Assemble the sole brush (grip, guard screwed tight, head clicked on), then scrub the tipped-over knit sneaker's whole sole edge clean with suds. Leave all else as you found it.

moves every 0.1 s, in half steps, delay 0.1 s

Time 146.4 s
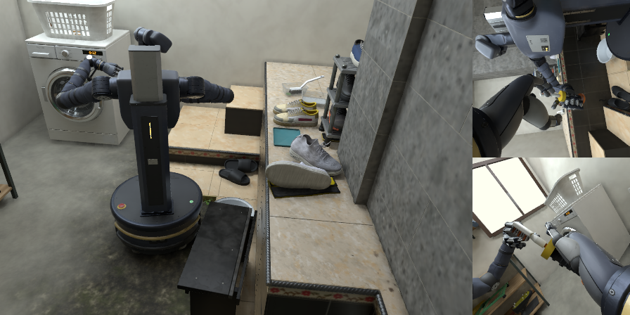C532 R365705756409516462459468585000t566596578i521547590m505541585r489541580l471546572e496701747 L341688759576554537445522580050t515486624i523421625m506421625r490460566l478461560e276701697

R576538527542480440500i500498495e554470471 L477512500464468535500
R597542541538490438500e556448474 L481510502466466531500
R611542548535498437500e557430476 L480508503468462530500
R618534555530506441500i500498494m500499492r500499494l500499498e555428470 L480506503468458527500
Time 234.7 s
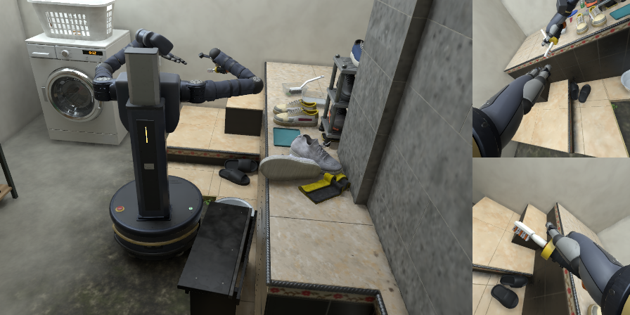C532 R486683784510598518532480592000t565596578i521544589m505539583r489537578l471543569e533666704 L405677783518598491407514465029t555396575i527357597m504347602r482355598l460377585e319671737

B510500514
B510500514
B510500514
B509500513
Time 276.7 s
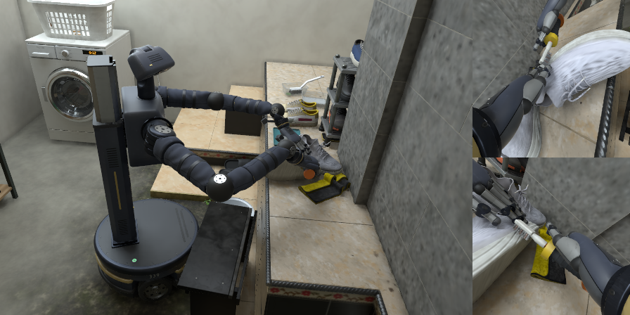C532 R586706550514598516593482531000t565596578i521543588m505538583r489538577l471542569e497675481 L573711596505599485435515575030t555396575i527356596m504347602r482355598l460377585e485671654

R476494495
R464488493500500500500l500500498
R455486491500498493500
R452486489502498483500 Li499513512
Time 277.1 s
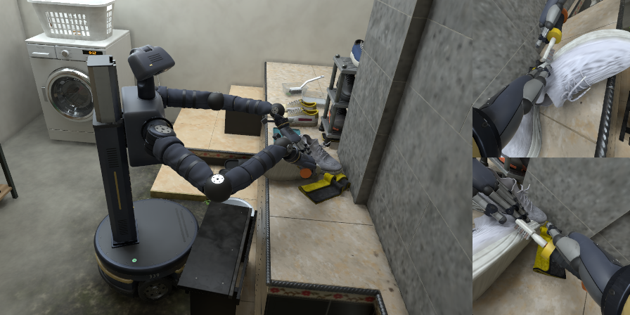C532 R580704549512598516594483531000t565597578i521542588m505538583r489538577l471542568e495674478 L573711596505599485435515575030t555396575i527356597m504347602r482355598l460377585e485671654

R451488492504496475500
R451488492505496465500 Lm499501502
R453492491505496458500
R454494492507494457500
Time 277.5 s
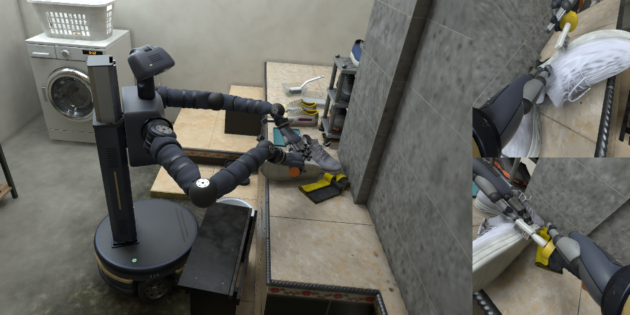C532 R570700547531593519588465531000t565597578i521542588m505538583r489538577l471542568e482672468 L573711596505599485435515575030t555396575i527356597m504347602r482355598l460377585e485671654

R456498496507494461500 Lm500503503
R461502497505496465500 Lm500504504
R467506499504496467500 Lm500503503
R468508498504496467500 Li499513512m500501500
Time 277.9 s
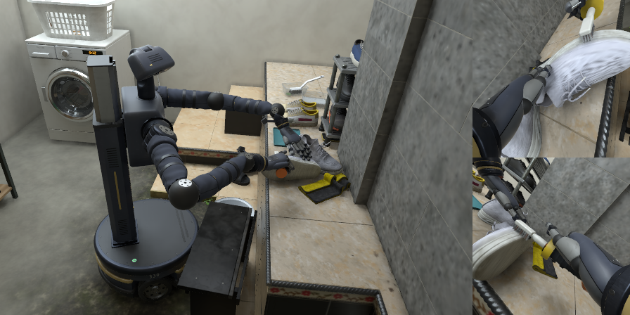C532 R561699545556579524573439531000t565597578i521542588m505538583r489538577l471542568e469668461 L573711596505599485435515575029t555396575i527357597m504347603r482355598l460377585e485671654

R471510498505496465500
R475510501506498462500
R476512503506498462500 Lm500502502
R473516502505498458500 Lm500501501
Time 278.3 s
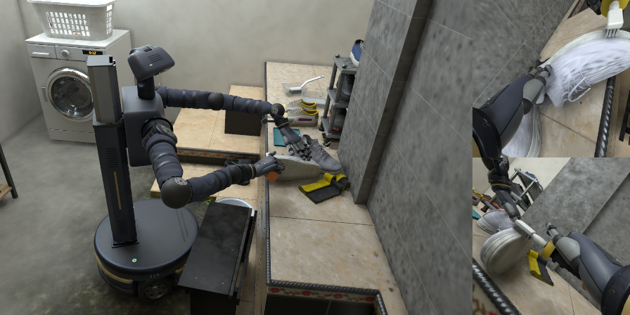C532 R555699545574560529553421529000t565597578i521542588m505538583r489538577l471542568e465666459 L573711596505599485435515575029t555396575i527356597m504347602r482355598l460377585e485671654

R468520500507498449500
R470526501509498455500
R479528500505498469500
R491520501502500483500 Li499513513
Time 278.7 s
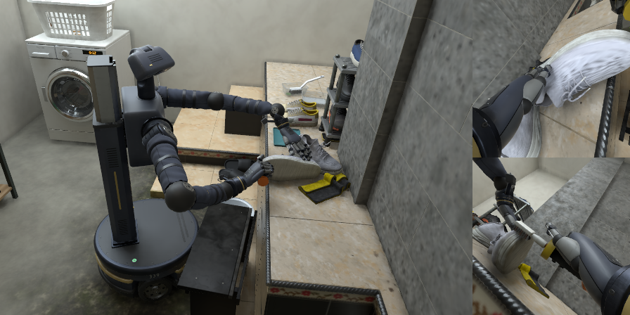C532 R548702546589531534524406525000t565596578i521542588m505538583r489538577l471542568e468671461 L573711595505599485435515575029t555396575i527356597m504347602r482355598l460377585e485671654

Lm501501502
Ri500499494m500500493r500500495
hold
Li499513512
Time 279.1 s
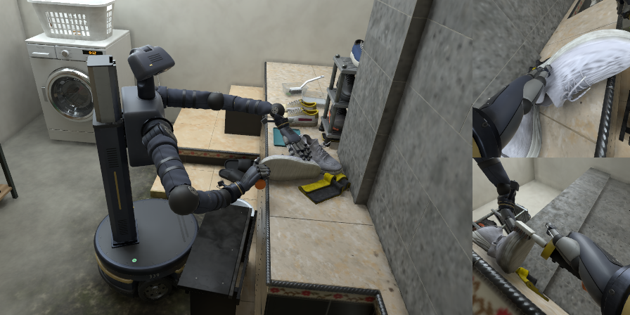C532 R546704546591524534516404524000t565596578i521542588m505538583r489538577l471542568e470674462 L573711596505599485435515575030t555396575i527356597m504347602r482355598l460377585e485671654

hold
hold
R509494499500500507500
R516484500497500515500
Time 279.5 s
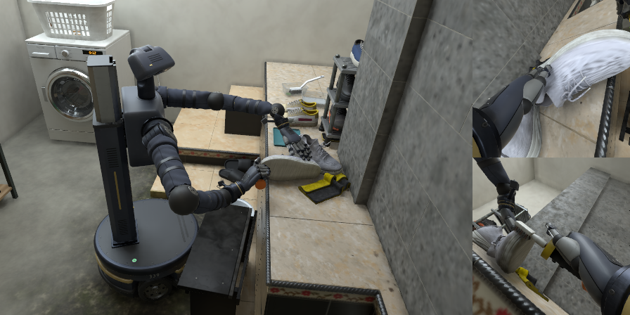C532 R547704546591524534516404524000t565596578i521542588m505538583r489538577l471542568e470674462 L573711596505599485435515575030t555396575i527356597m505347602r482355598l460377585e485671654

R528478500494502529500i500499496m500501497r500501498l500500499
R534478499492504542500 Lm500501502
R534482499491504547500
R534490499492502546500 Lm500501501
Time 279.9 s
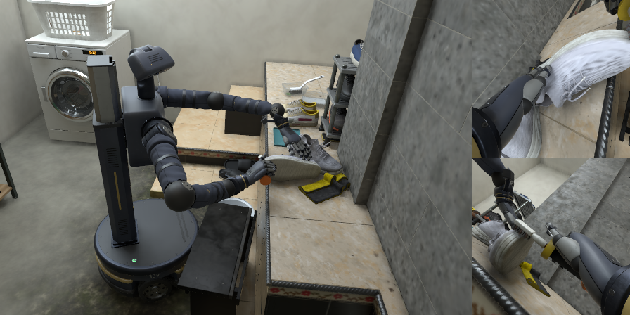C532 R551700545584543532536411527000t565596578i521543589m505539583r489538578l471542569e466668460 L573711596505599485435515575030t555396575i527356597m504347602r482355598l460377585e485671654

R533494497492502542500i500499496m500501497l500500499 Lm500504504
R534496499493504536500 Lm500505506
R536496502494504534500 Li499513512m501500500
R534500503494504534500 Lm501500499
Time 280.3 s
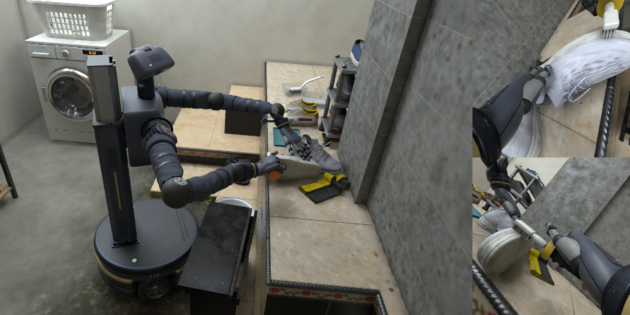C532 R558699545567568528561427531000t565596578i521543589m505539584r489539578l471542569e466666460 L573711595505599485435515575029t555396575i527357597m504348604r482355598l460377585e485671654

R529502502494504534500
R513502502496502516500
R493504500498500489500 Lm500501500
R476506498503500473500i500499495m500500496
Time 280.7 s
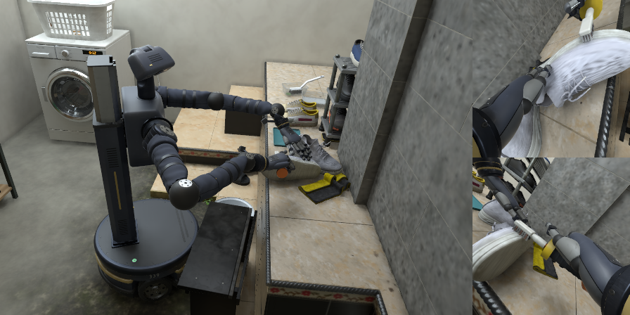C532 R562699546553581525575442532000t565596578i521543589m505539584r489539578l471542569e470669462 L573711596505599485435515575030t555396575i527357597m504347602r482355598l460377585e485671654

R468510498505498469500 Lm500501501
R467512499504496467500i500498492m500499491r500499493l500499498 Lm500499500
R468514500505496465500
R469514502505496460500 Lm500501501
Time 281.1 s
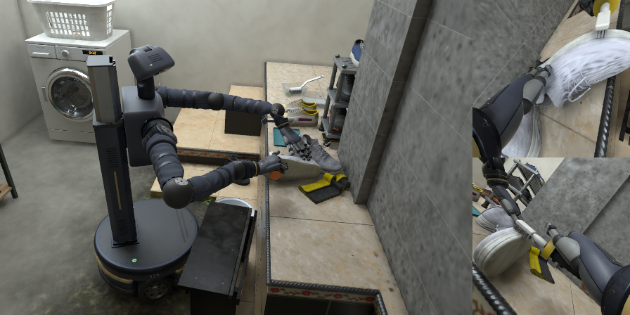C532 R557699545569567528560426530000t565597578i521543589m505539583r489538578l471542569e465666460 L573711596505599485435515575030t555396575i527357597m504347601r482355598l460377585e485671654

R470516501506498455500 Lm500501501
R470524504507498452500
R468530505509496455500l500500498
R474532504505496469500
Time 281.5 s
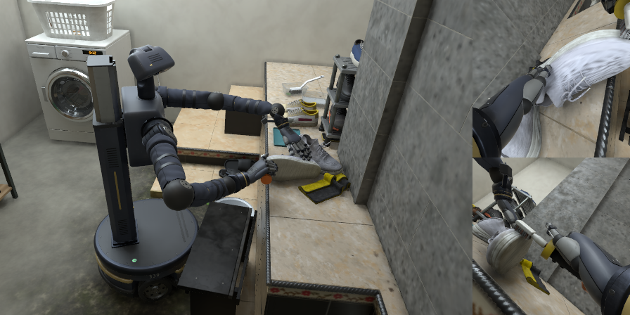C532 R551701545586539532532409526000t565597578i521542588m505538583r489538577l471542568e467669460 L573711596505599485435515575030t555396575i527356597m504346601r482355598l460377585e485671654

R482528501503498482500
R493516500
R498506501499500498500i500498494r500500495
R503502501i500499494m501500493r500500496
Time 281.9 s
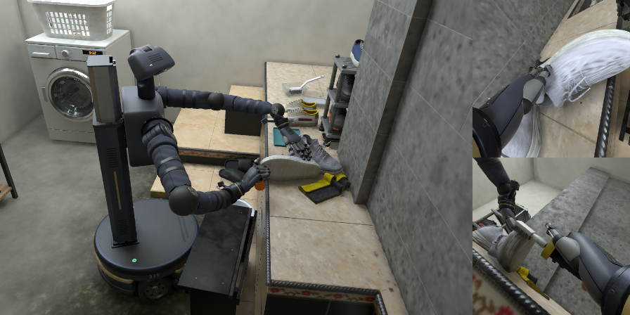C532 R546705546591524534516404523000t565596578i521542588m505538583r489538577l471542568e470675462 L573711596505599485435515575030t555396575i527356597m504346601r482355598l460377585e485671654

R503502501
Ri500499496m500500497r500500498l500500499 Li499513513m500501501
Rm500500496r500500497
Ri500499495
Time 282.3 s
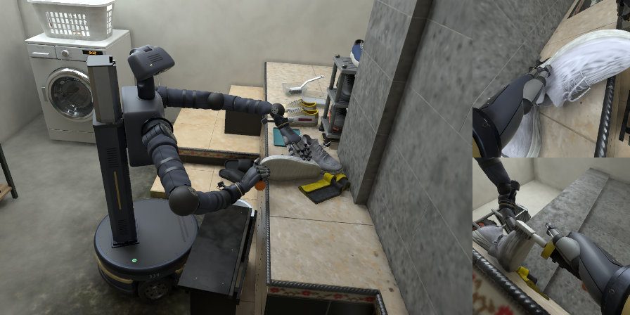C532 R546705546591524534516404524000t565596578i521542588m505538583r489538577l471542568e470675462 L573711596505599485435515575030t555396575i527356597m504346602r482355598l460377585e485671654

hold
R504502500i501498493m500500491r500499494l500500498 Li499512512
hold
Lm500501502
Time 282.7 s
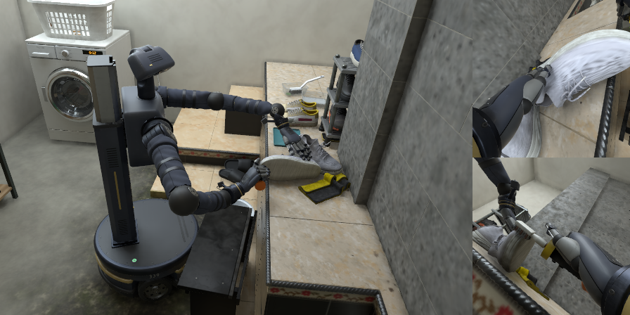C532 R546705546591524534516404524000t565596578i521542588m505538583r489538577l471542568e470675462 L573711596505599485435515575030t555396575i527356597m504347602r482355598l460377585e485671654

Li500512512
hold
Li500512511m501500500
R507494500499500503500
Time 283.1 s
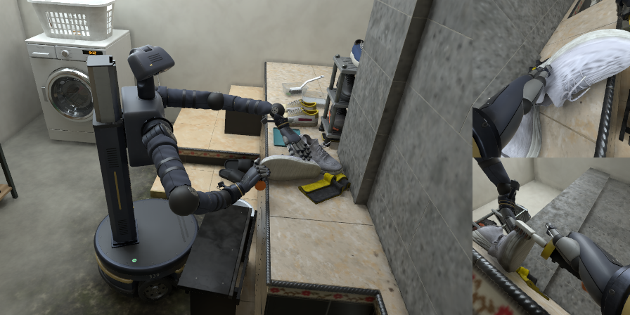C532 R547705546591524534516404524000t565596578i522542588m505538583r489538577l472542568e470675462 L573711596505599485435515575030t555396575i527356596m504346602r482355598l460377585e485671654

R513484502498502508500
R519478501496502516500i500499494m500501493r500500495 Li499513512
R521480500495502524500i500499496m500500496r500500497 Li499514513m499500500
R509496499498502508500i500499495
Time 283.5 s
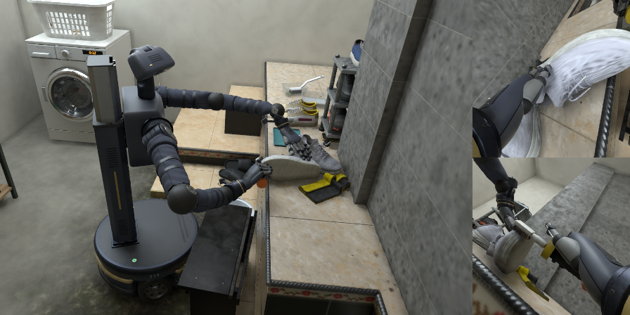C532 R549702546589530534522406525000t565596578i521542588m505538582r489538577l472542568e469672461 L573711596505599485435515575030t555396575i527356596m505346601r482355598l460377585e485671654

R491516501503500485500i500499496
R484528500505500476500i500499494m500500493r500500495
R486534499502500480500i500499496m500500496r500500497l500500499
R496518500500500493500i500499495
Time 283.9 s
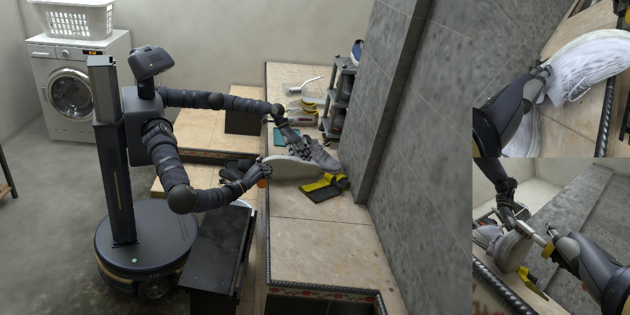C532 R548703546591525534518404524000t565596578i521542588m505538583r489538577l472542568e470674462 L573711596505599485435515575030t555396575i527356596m504346601r482355598l460377585e485671654

R508490502498500508500 Li499514513m500501501
R519474501495502519500
R523474500495502526500i500498493m500500491r500499494l500500498 Lm500500499
R512490500498502513500m500500492 Lm501500500
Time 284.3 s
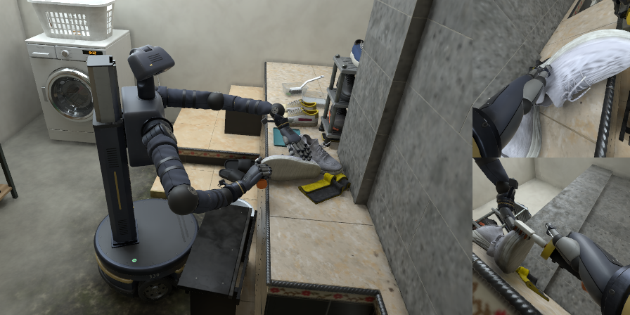C532 R548703546590528534521405525000t565596578i521542588m505538583r489538577l472542568e469673461 L573711596505599485435515575030t555396575i527356596m504346601r482355598l460377585e485671654

R491512501502500487500i500499496m500500496r500500497l500500499 Lm501501501
R484528500503500477500 Li499514514m500501501
R486532499502500480500
R497516499500500493500
